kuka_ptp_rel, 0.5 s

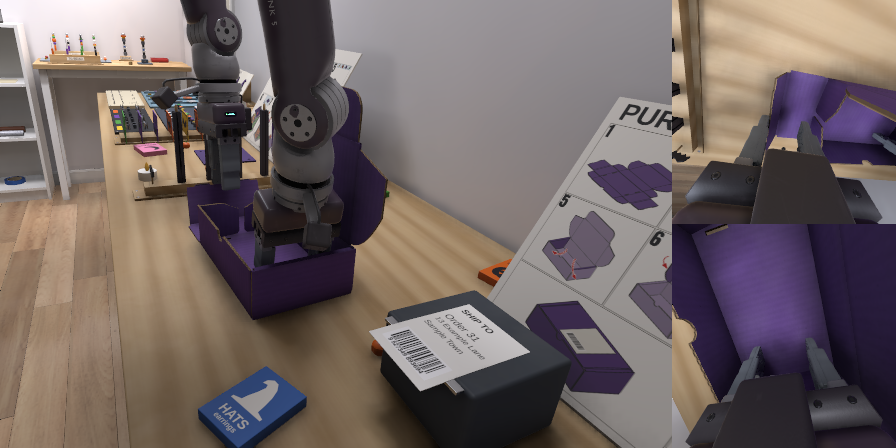R joints -4 69 -8 107 48 17 -133, 453 -114 18, 0 22 -98, 100 0 0, 60. L joints -6 41 24 99 24 16 -12, 429 125 73, 1 -12 -99, 9 -99 12, 42. Torso joints 815. Base. Camera 267 -588 318, 42 81 -40, 90 -44 6

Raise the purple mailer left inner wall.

R: PTP_REL {A1 0.22, A2 0.57, A3 0.21, A4 -0.65, A5 0.86, A6 0.42, A7 -0.98}
R: GRIP(59.9)
L: PTP_REL {A1 0.74, A2 -0.45, A3 0.88, A4 -0.47, A5 0.73, A6 0.45, A7 -1.43}
L: GRIP(80.4)
SET_torso({t1 1.3})
SET_base({forward -0.1, left -0.2, turn_left -0.05})
